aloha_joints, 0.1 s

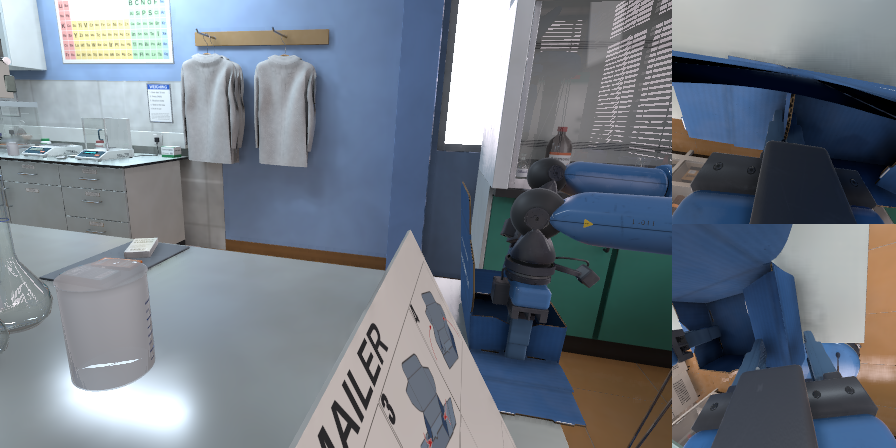R joints -10 -6 100 18 -76 9, 443 -82 859, 24 35 -91, 3 -94 -35, 55. L joints -15 7 81 -1 -87 15, 462 119 815, 1 1 -100, 1 -100 -1, 7. Torso joints 779. Base. Camera 609 737 1167, 24 -93 -26, -97 -25 3
[-0.253, 0.119, 1.408, -0.014, -1.526, 0.262, 0.07, -0.178, -0.108, 1.737, 0.314, -1.326, 0.163, 0.59, 0.779, 0.000, 0.000, 0.000]

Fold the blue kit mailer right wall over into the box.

[-0.255, 0.127, 1.363, -0.024, -1.497, 0.265, 0.00, -0.272, -0.070, 1.690, 0.144, -1.348, 0.254, 0.51, 0.778, 0.000, 0.000, 0.000]
